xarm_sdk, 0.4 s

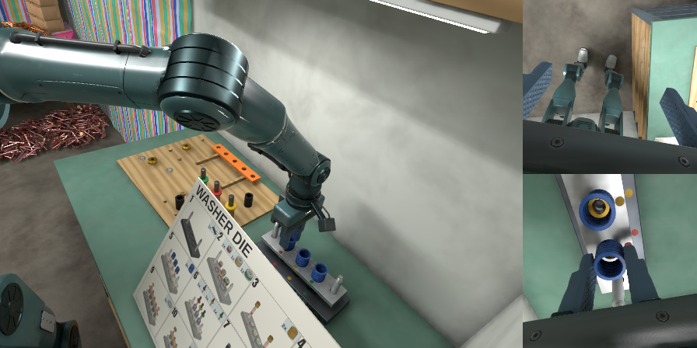R -29 -711 90, 0 0 -100, -38 92 0, 29. L 457 -15 438, 0 0 -100, 0 -100 0, 110. Base. Camera -429 -430 637, 72 -33 -62, -33 -94 12
right.set_servo_cartesian([-29.1, -710.6, 89.9, -179.7, 0.1, -157.6])
right.set_gripper_position(222)
left.set_servo_cartesian([457.0, -15.4, 438.1, 180.0, 0.0, 0.1])
left.set_gripper_position(850)
base.move(0.0, 0.0, 0.0)

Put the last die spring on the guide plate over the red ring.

right.set_servo_cartesian([-28.2, -710.5, 77.6, -179.7, 0.1, -157.6])
right.set_gripper_position(153)
left.set_servo_cartesian([457.0, -15.0, 438.1, 180.0, 0.0, 0.1])
base.move(-0.2, 0.0, 0.0)
